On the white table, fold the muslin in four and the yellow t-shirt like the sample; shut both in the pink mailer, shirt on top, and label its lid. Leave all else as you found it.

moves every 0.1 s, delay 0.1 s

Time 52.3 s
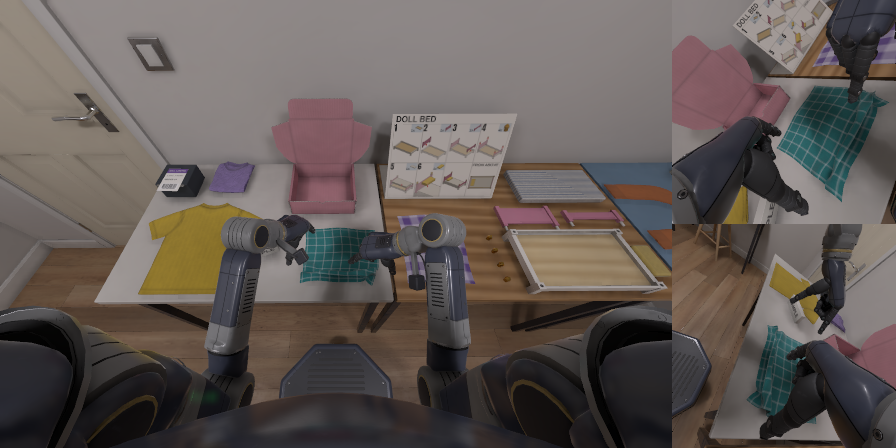C556 R524647315501600500404501528072t515488623i516606624m506543574r490540566l478539560e551631245 L475645330500600500449500414072t515512623i515394624m506456574r490460566l478461560e448631243 E500556

R498498499
hold
hold
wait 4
R500500499t500504502i499494502 L500500498500501500500t500497501i500501501
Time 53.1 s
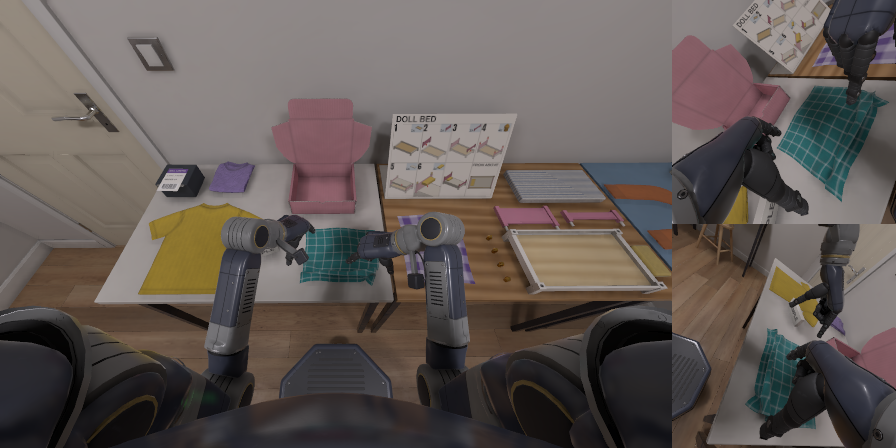C556 R523646315500600500404500527072t515488623i516606624m506543574r490540566l478539560e551631245 L475645330500600500449500414072t515512623i515394624m506456574r490460566l478461560e448631243 E500556

R499502499t500510503i499490503r500500499 L500500497500503500500t500492502i500504501
R499503499t501521504i500480504m500500498r500500497l501501498 L501501495500505500500t500484503i500511503m500500498r500500498l501500498
R499504499500499501500t500506500i500494500m499500500r501500500l501500500 L501502494500506500500t500495500i500506501m500500499r500500501l501500500
R499506499t500500499i500501500r500500501 L502503492500508500500t500497501i500508502r500499500l500500499
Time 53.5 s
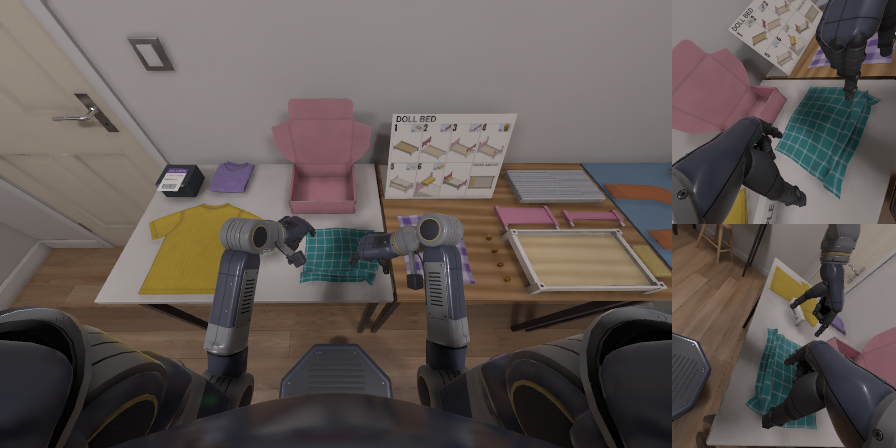C556 R522647315500600500404500527050t515502627i515590628m506543573r490540565l479539559e551631245 L476645329500600500444500417057t515501626i515402626m506456573r490460565l479461559e448631243 E500556

R499508499500499500500t500505500i500496500m500500499r500500499l500500499 L502504490500511500500t500503499i500500499m500500501r500500501l500500501
R499509498500498500500t500501499i500498499m500500501r500500501l500500501 L502504489500512500500t500497500i500503500
R499509499t500505499i500495498r500500501 L502505490500512500500t500485500i500513501m500500498r500500498l500499498
R499509499501498500500t500505499i500497498m500500501r500500501l500500501 L502506491500512500500t500499499i500503499m500500501r499500500l501500500
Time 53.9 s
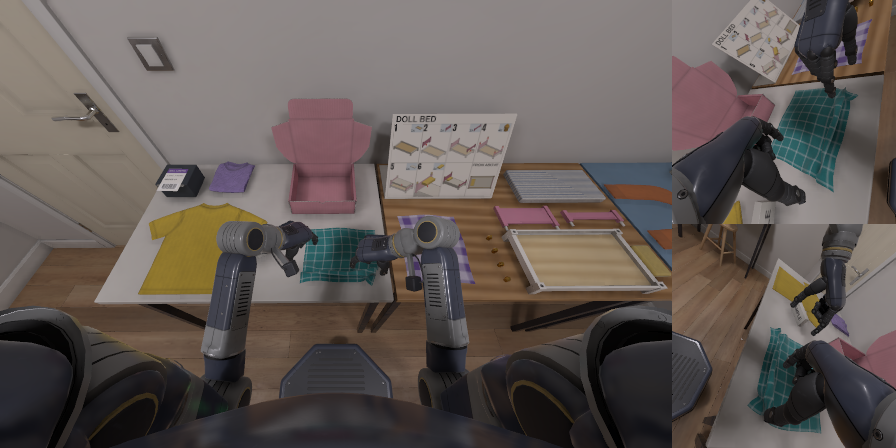C556 R522651315500600500403500525047t515504625i515588627m506543574r490540566l479539559e551631244 L477647325500600500431500427053t515500625i515407626m506456574r490460566l479461560e447631241 E500556

R499508499t500509499i500491499 L502507491500512500500t500501499i500500499m500500501r500500501
R500508499500499500500t500502500i500497500 L502507491500512500500t500501499i500498499l500500501
R500509499500499500500t501513499i501487499m500500498r500500498l500501498 L501507492500512500500t500493500i500504500
R500509499t500504500i500495500m501500500r499500500l501500500 L501508493500512500500t500496500
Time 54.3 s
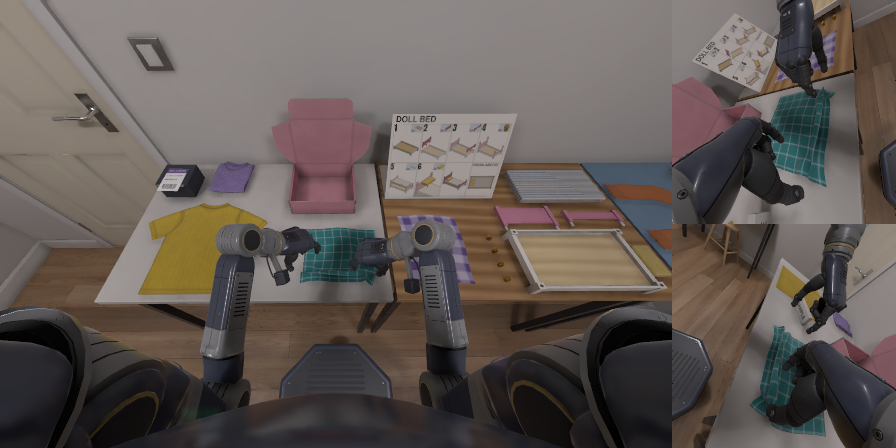C556 R522654315500600500403500523038t515510624i515582625m506543574r490540566l478539560e552631242 L478650322500600500419500441047t515496625i515411626m506456574r490460566l479461560e447631240 E500556

R500508499i500495500r500500501 L501508493500511500500t500496500i500507500
R500508499t499502500i499498500m500500501r500500501l500500501 L501508493500511500500t500497500i500504500
R500509499i500496500 L500508493500512500500t500493500i500504500
R500509499t500504500i500496500 L500509494500511500500t500491500i500504500
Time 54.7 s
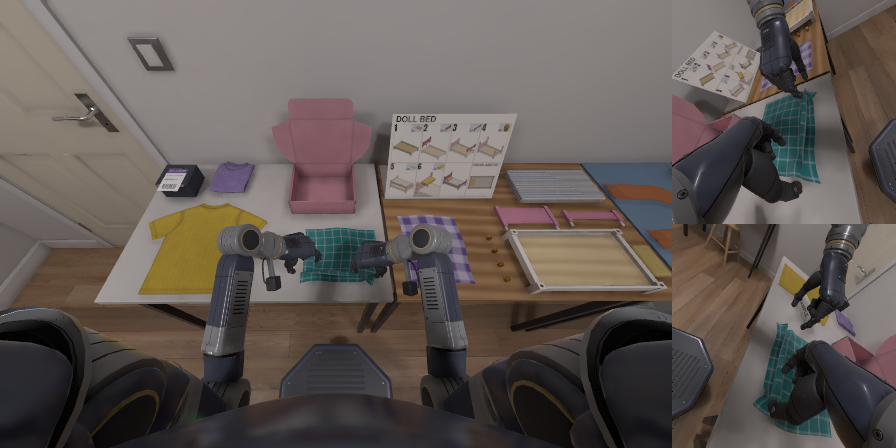C556 R522658315500600500403500522027t515517624i515574625m506543574r490540566l479539560e552631241 L478654319500600500410500456038t515490625i515418626m506456574r490460566l479461559e447631240 E500556

R500508499t500504500i500496500 L500510495500510500500t500494500i500508500
R500508499t500504500i500496500 L500512495500510500500i500505500
R500509499t500504500 L500513495500510500500t500494500i500506500
R500509499t500504500 L500513496500510500500t500496500i500506500
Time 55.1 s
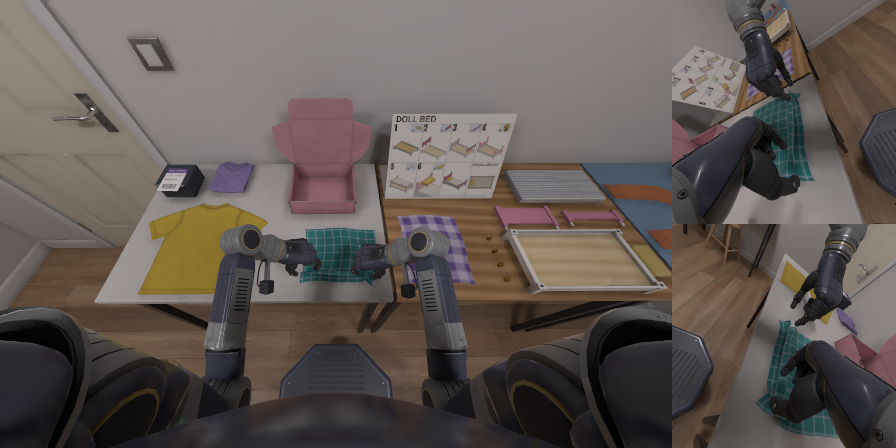C556 R522662315500600500403500522020t515521624i515570625m506543574r490540566l478539560e552631239 L478659317500600500404500471028t515483625i515424626m506456574r490460566l479461559e447631241 E500556

R500509499t500506499i500494499m500500499r500500499l501500499 L500512497500509500500t500496500i500506500
R500508499t500502500i500499500m500501500r500500499l501500500 L500512498500506500500i500502500
R500508499t500506499i500494499m500500499l500500499 L500512499t500490498i500509498m500500499r500500499l500500499
R500508500t500499501i500502501m500500501r500500501l500500501 L500512499t500497500i500501500m500501500r499500500l501500500
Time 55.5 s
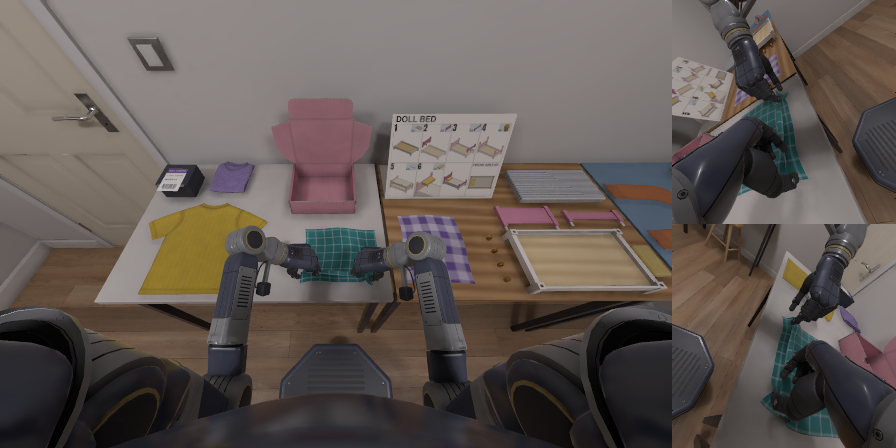C556 R522666315500600500403500522014t515526624i515567625m506544574r490540565l479539559e553631238 L478665316500600500402500482020t515478625i516430626m506456574r490460566l479461559e448631242 E500556

R500508499 L500512499t500495499i500506499m500500499r500500499
R500507499 L500510499t500502501i500497501m500500501r500500501l500500501
R500505499t500499500 L500507499i499498500
R500503499 L500505499
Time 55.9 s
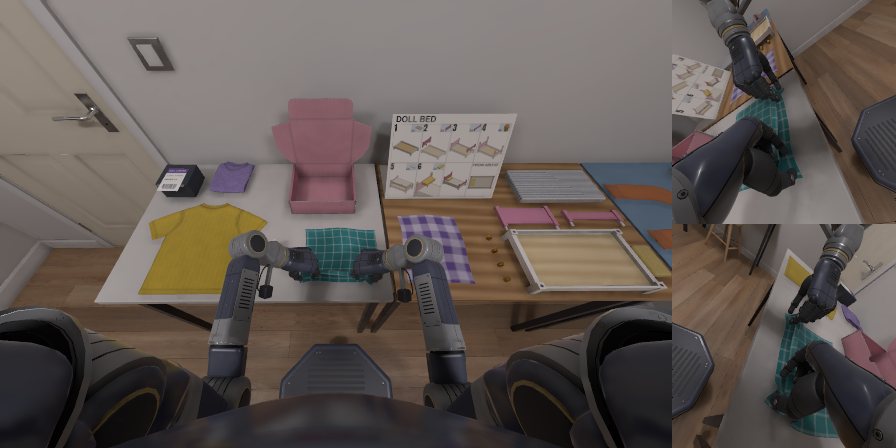C556 R522670315500600500403500522016t515525625i516568626m506543574r490540566l479539560e553631238 L478670316500600500402500482014t515474624i516433625m506457574r490460566l479461560e447631241 E500556

R500502499 L500503499
Lr500500499
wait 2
R500500499 L500500499
R500502499 L500501499
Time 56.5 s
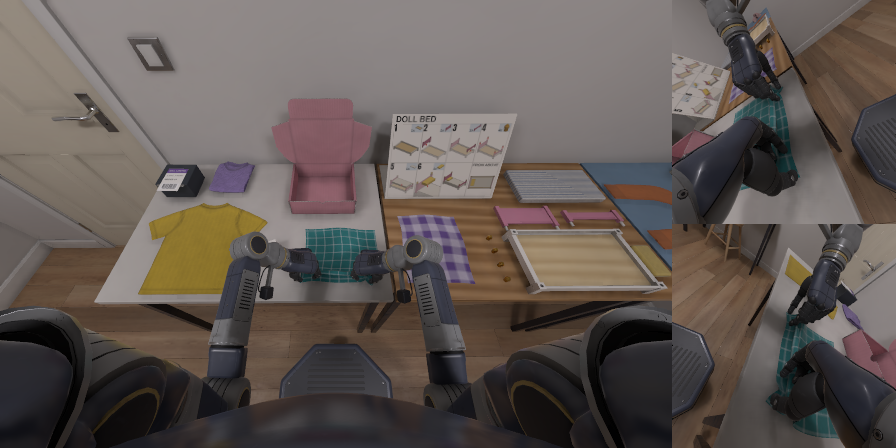C556 R522671315500600500403500522016t515525624i516568626m506543574r490540566l479539560e553631237 L478671316500600500402500482016t515475625i515432625m506457575r490460566l478461560e447631240 E500556

hold
R500502500 L500501500
R500503500
Ri499501500
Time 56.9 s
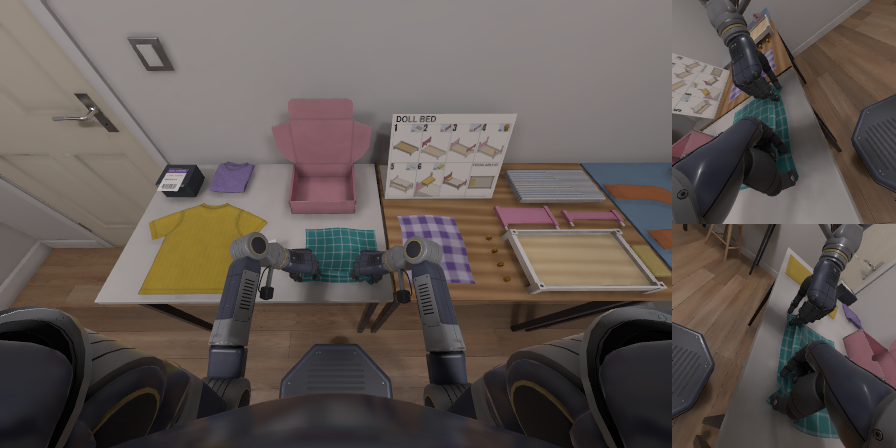C556 R522671315500600500403500522016t515525624i516568626m506543574r490540566l479539560e553631237 L478671316500600500402500482016t515475625i515432625m506457575r490460566l478461560e447631240 E500556

L500501499
R500502499
L500501499500501500500
Lt500500499
R500503499i500502500 Li500499500
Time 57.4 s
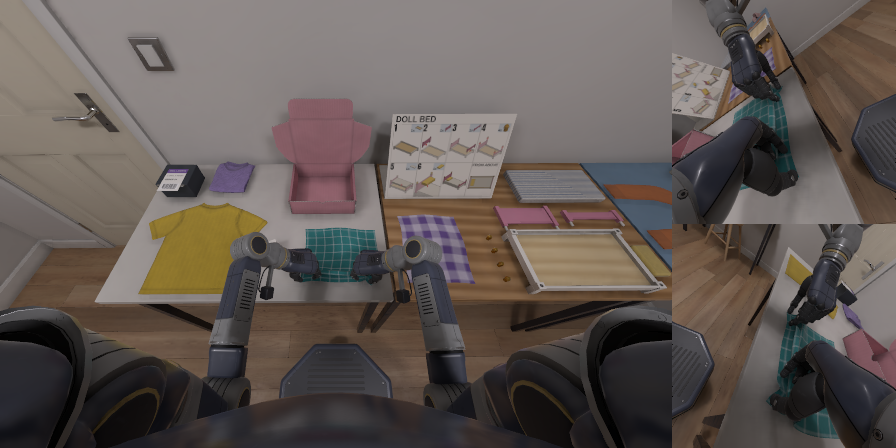C556 R522672315500600500403500522016t515525624i515568625m506543574r490540566l479539560e553631238 L478671316500600500402500482016t515475625i515432625m506457575r490460566l478461560e447631241 E500556

hold
R500502499t500503499i500497499r500500499l500500499 Lt500496500i501503500m500500499
Rt500508498i501492498m500500498r500500498l500500498 L499501499t501489498i502510498m500500497r500500498l501500498
R500502499t501514497i502486497m500500497r500500497l501500497 L499502499t501481495i502518495r500500497
Rt501517495i502484495m500500497r500500497 Lt501482495i502517495m500500497r500500497l501500497
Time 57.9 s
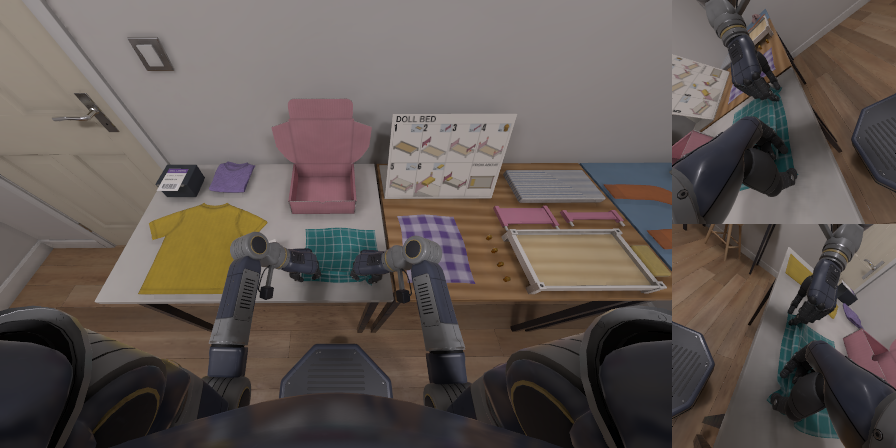C556 R522672315500600500403500522012t515527624i515565624m506543574r490540566l478539559e553631238 L478672316500600500402500483010t515471624i516435625m506457573r490460565l479461560e447631241 E500556

Rt501516495i502485495m500500497r500500497l501501497 L500500499m500500497r500500497
R500501499t501509497i501492497m500500497r500500497 Lt500497500i500503500m500500497r500500497l501500497
R500502499t500504500i500497500m500500497r500500497l500500498 L500500499t500500501i500500501m500500497r500500497
Rt500501501i500499501m500500497r500500497l500500498 L500502499t500502501i500499501m500500497r500500497l500500498
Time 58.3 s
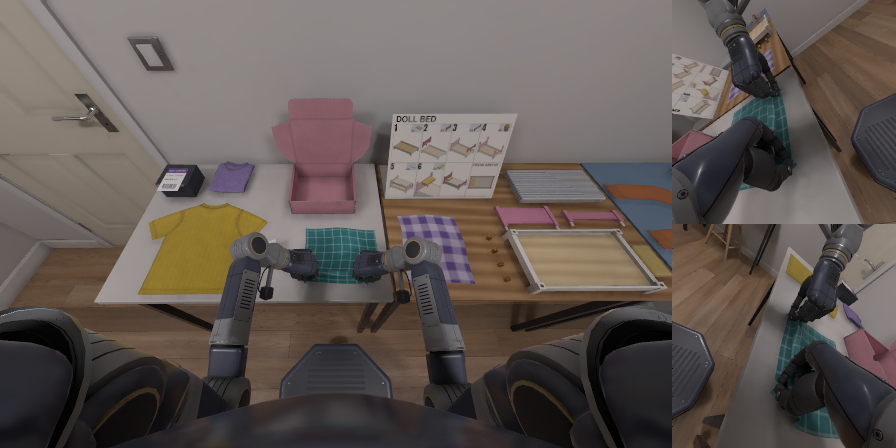C556 R522672315500600500403500522000t516539621i517554622m506544570r490540562l479540556e553631237 L478672316500600500402500483000t516459621i517446622m506456569r490460562l479461556e447631240 E500556

Rt500499501i500501501m500500497l500500498 Lt500502501i500498501m500500497l500500498
R501503499t500498501i500501501m500500497r500501498l500501498 Lt499503502i499497502r500499499l500499498
Rt500497501i500502501m500501498 Lt499504502i499496502r499498500l500499500
Rt499496502i499503502m500501500r500502500l500500501 L500503499m500500502r499499501
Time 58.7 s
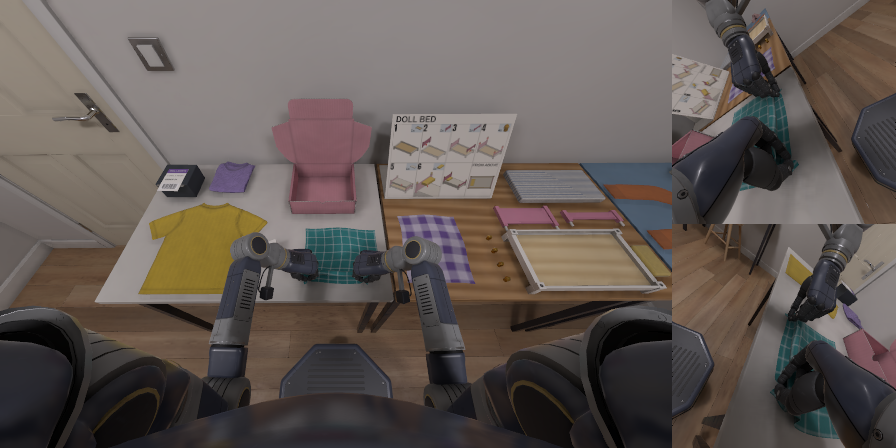C556 R521672315499600501403499522000t516539622i517554623m507544566r490541558l479541553e553631238 L478672316500600500402500483000t516460622i517447623m507456566r491460559l479460553e447631241 E500556

Ri499504502m500500502r500501501 Lt499505501i499495501l500500501
Rt500494502i499506502r500500503l501499503 L500503500t500506502i499493502r500500502l500500502
R500503499t500492502i499509502m500498505r500500504l500499504 Lt500509502i499491502m500500502r500502503l500500503
Rt499491502m500498505r500499503 L499502499t499509502m500500502r501502504l501501505
Rt499491502i498509502l500500503 L499503499t499510502i499491502m500500502r500501503l501502503
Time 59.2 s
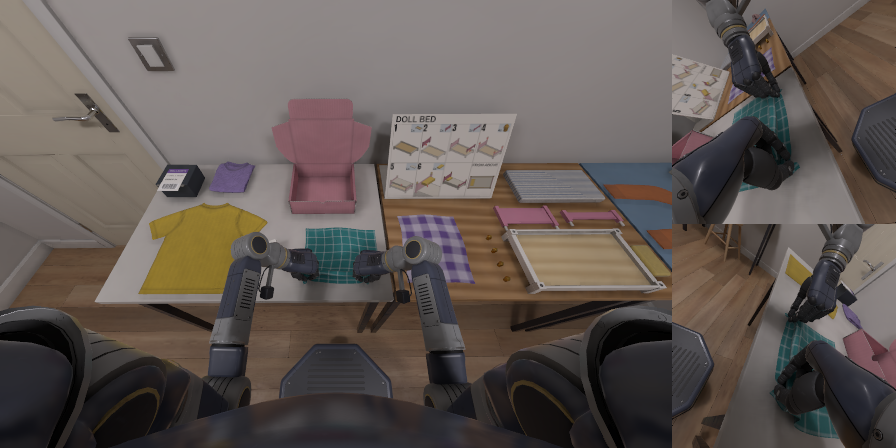C556 R521672315499600501403499522000t516538623i517556624m507543568r490541561l479540556e553631238 L478672317500600500402500483000t516462623i516444624m507456568r490460561l478460556e447631241 E500556

R501503499t499491502i498509502m500500502r499500502 L499503499t499508501i498492501m500500502r500500502l500501502
R501503499t499490502i498510502m500501502r500500502 Lt499508501i498492501m500500502l500500501
Rr500500502l500500501 Lt499508501i498492501m500500502r500499501
Rt500497501i499503501r500500502 Lt500499500i500499500m500500503r500499501
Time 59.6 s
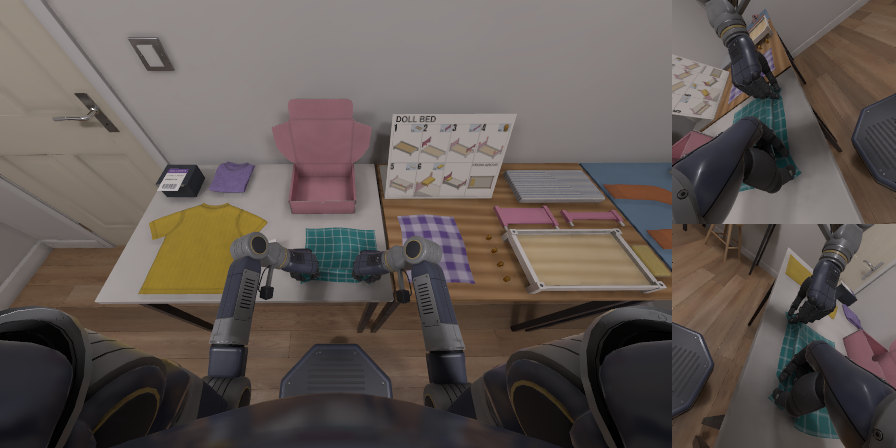C556 R521672315499600501403499522004t515532624i516561625m507543573r490541564l478540559e553631238 L478672317500600500402500483005t515467624i516439624m507456571r490461564l478461559e447631241 E500556

R501503499t500500501i500501500 Lt501492499i501506499m500500501r500499499l500500499
Rt501506499i501495499r500499500l501500499 Lt501484496i502514496m500500497r500500497l501500497
Rt501511497i501490497m500500497r500500497l501500497 L500502499t502479493i503519493r500500497
R500503499t502517495i503484495 Lm500500497r500500497l501499497
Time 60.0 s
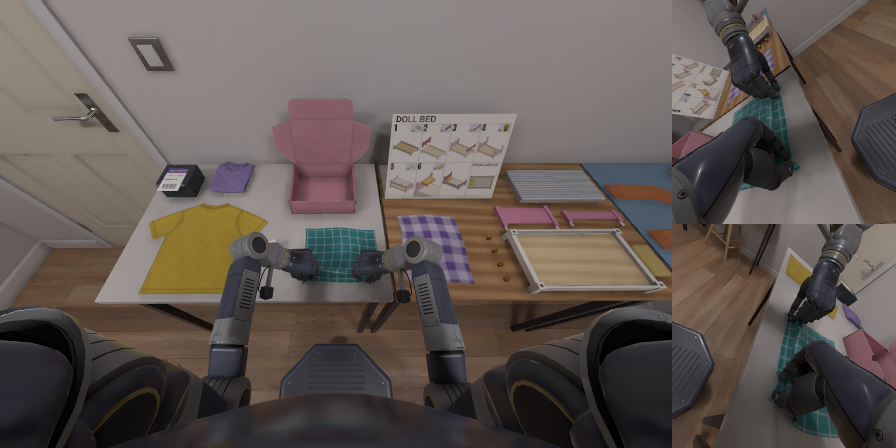C556 R522672315500600500403500522004t515533624i516560625m507543573r490540565l479540559e553631238 L478672316500600500402500483000t516458622i517447622m507456571r490460563l479461558e447631241 E500556

Rt502518494i503484494m500500497r500500497l500500497 L500502499t501490496i501509497m500500497r500500497
Rt501512496i502489496m500500497r500500497l500500498 L500502499t501492497i501506498m500500497l500500498
R500502499t501510496i501490496m500500497l501501498 Lt501494498i501505498m500500497r500500497l500500498
Rt501505499i500496499m500500497r500500497l501501498 Lt500497500i500502500m500500497l500500498
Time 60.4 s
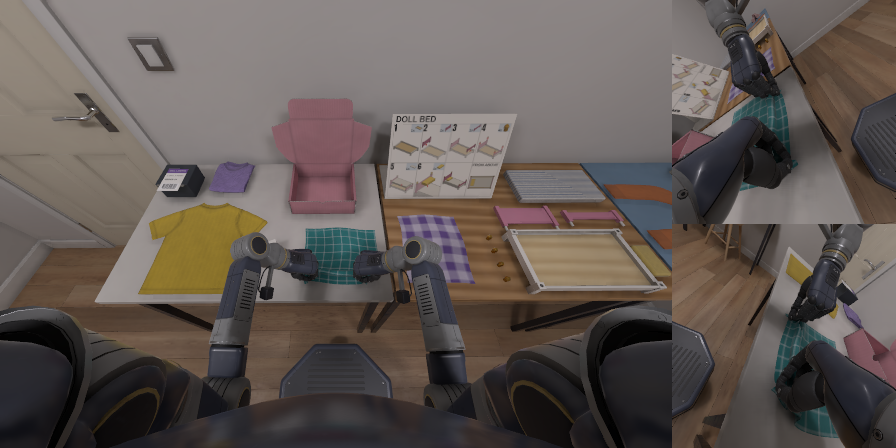C556 R522672315500600500403500522000t515543621i517551622m507543569r490540561l479540555e553631238 L478672316500600500402500483000t515457622i517448623m507456567r490460560l479460555e447631241 E500556

R500503500t501502500i500498500m500500497l500501498 Lt501500500i500500501m500500497r500499498l500499498
Rt501500501i500500501m500500497r500501497l500500498 L500503500t500502501i499498501m500499498l500499498
R500503499t500499501i500501501m500501498l500501498 Lm500499500r499498500l500499499
Rt500499501r500501500l500500499 Lm500500501l500500501
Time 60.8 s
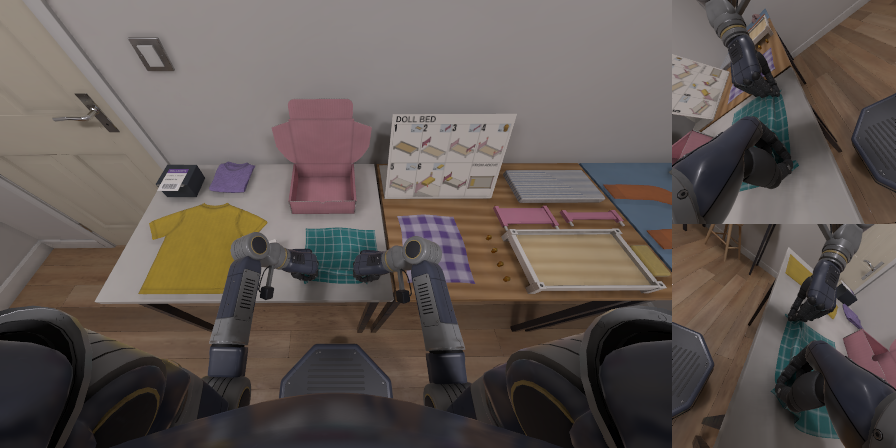C556 R521672315499600501403499522000t515542622i517552624m507543565r490541558l479541553e553631238 L478672317500600500402500483000t515459622i517447623m507456564r490459558l478459552e447631241 E500556

Rt500497501i499503501m500500502r500500503l500500502 L499503499t500498500i500501500
Rt500498501i499502501m499499509r500499508l500498507 Lt501493498i501506498
R501503499t501502499i500498499m499499507r500499505l501498505 Lt502486495i503513495l501500500
Rt501505498i501495498m500501500r499501499l501500500 Lt502485494i503514494m500500499r500499499l501500499
Rt501504499i501496499m500500497r500500497 L500502499m500499498r500499498l500499498
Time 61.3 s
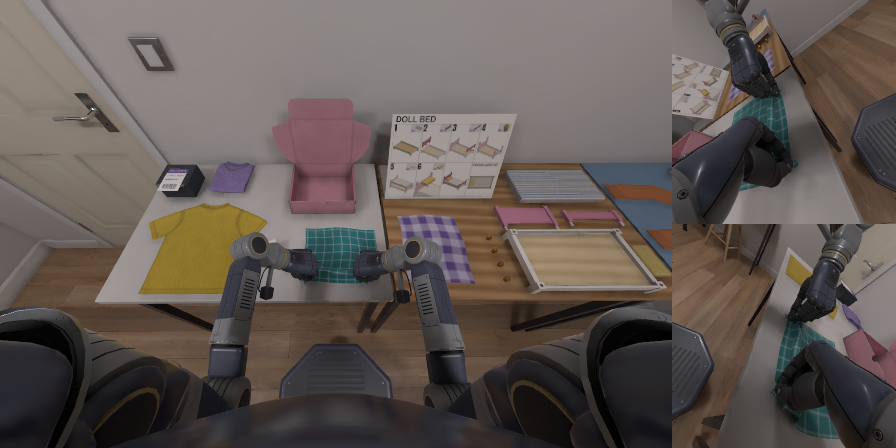C556 R521672315499600501403499522000t515541623i517553624m506543572r490540564l479539558e553631238 L478672317500600500402500483000t515457622i518448623m507456565r490458558l478459553e447631241 E500556

Rt502510497i502490497m500500497r500500497 Lt502485493i501514493
Rt502517494i503484493m500500497r500500497l500500498 Lt502484493i500515493
Rt502517493i503483492m500500497l500500498 L500502499
Rt502518492m500500497r500501497l500500498 Li495512494m500500499
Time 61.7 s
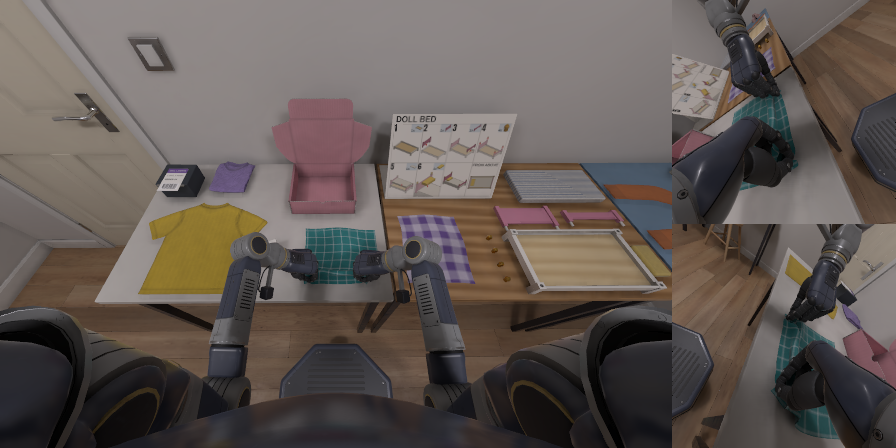C556 R521672315499600500403499522000t515543623i517552624m506544568r490541560l479540555e553631238 L478672316500600500402500483000t516456622i524450623m507455564r490457557l478458551e447631241 E500556

Ri503482491m500500497l500501498 L500501500i495505497r500499499
Rr500501498 L500501500t504494498i497506497
Rm500501498 Li501507496
Rr499501499l500501499 L500501499i501507497
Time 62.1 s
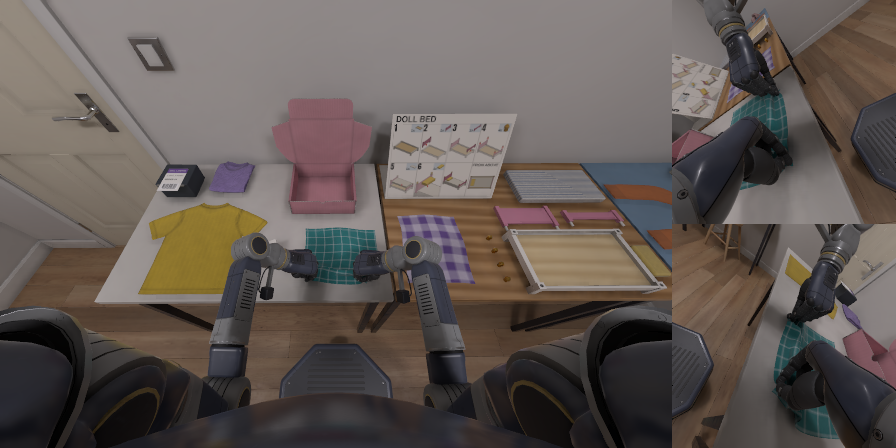C556 R521672315499600501403499522000t514544622i519552624m506544564r490542557l478541552e553631238 L478673316500600500402500483000t508447618i518456620m507455563r490457556l478458551e447631241 E500556

Ri501483492m500501499
hold
Rt504517493r500501499 Lt508493498i501507497
hold
